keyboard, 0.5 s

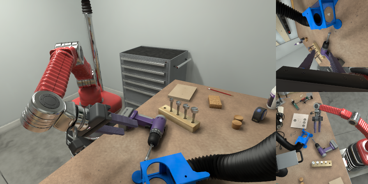R -54 367 451, 67 59 46, -72 65 23, 60. Camera 524, -2 45 89, 100 5 0

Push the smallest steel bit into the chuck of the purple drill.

esc
